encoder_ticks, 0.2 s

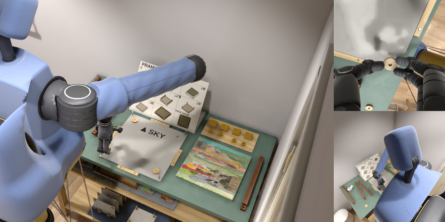R joints 82 26 -125 130 -63 -31 -5, 412 -103 53, 0 0 -100, -97 -25 0, 22, tips 0 -23 158, 15 23 160, -15 21 161. Torso joints 928. Base. Camera -647 -852 1571, 66 27 -70, 42 -91 5
2975,2347,620,3531,1329,1700,1987,22,0,-23,158,15,23,160,-15,21,161,928,0,0,2048

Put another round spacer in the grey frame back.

2962,2363,615,3517,1343,1689,1954,8,0,-16,154,15,17,157,-15,17,159,928,0,0,2048
